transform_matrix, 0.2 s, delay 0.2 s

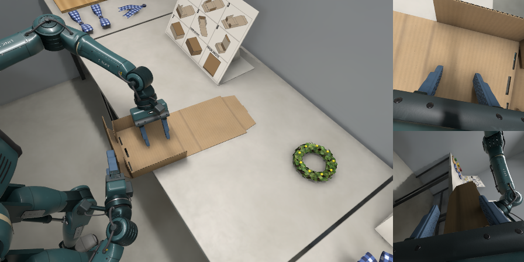R 338 -54 910, 21 98 -3, 25 -2 97, 78. L 505 -14 868, -4 -43 -90, -99 11 0, 60. Base. Camera 338 -531 1616, 31 51 -80, 86 -52 1
right matrix: -0.945 0.253 0.209 0.338 0.210 -0.024 0.977 -0.054 0.253 0.967 -0.030 0.910; gripper: 0.078
left matrix: -0.098 -0.994 -0.045 0.505 -0.897 0.108 -0.429 -0.014 0.431 -0.002 -0.902 0.868; gripper: 0.060
base: 0.000 0.000 0.000

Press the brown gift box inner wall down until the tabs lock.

right matrix: -0.971 0.177 0.158 0.323 0.158 -0.013 0.987 -0.033 0.177 0.984 -0.015 0.907
left matrix: -0.102 -0.994 -0.051 0.503 -0.900 0.114 -0.420 -0.013 0.423 0.004 -0.906 0.861
